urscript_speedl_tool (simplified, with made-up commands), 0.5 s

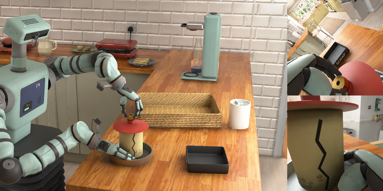R -68 730 1385, 65 64 42, 59 -8 -80, 81, tips 19 -18 99, 18 98 99, 8 100 99. L -44 562 1393, 0 100 0, -98 0 22, 24, tips 13 -19 104, 20 -56 105, 5 -56 105. Base. Camera 743, 0 33 94, 100 -1 0

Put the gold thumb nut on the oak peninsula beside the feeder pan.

right: speedl(in_tool([0.000, 0.000, -0.001, 0.00, 0.00, 0.00]), a=5)
right: rq_move(0)
right: set_thumb([0.000, 0.000, 0.000])
right: set_index([0.000, 0.000, 0.000])
right: set_middle([0.000, 0.000, 0.000])
left: speedl(in_tool([-0.048, -0.041, -0.038, 0.00, 0.00, 0.15]), a=5)
left: rq_move(226)
left: set_thumb([0.001, -0.002, -0.002])
left: set_index([0.000, 0.000, 0.000])
left: set_middle([0.000, 0.000, 0.000])
set_base([0.000, 0.000, 0.000])
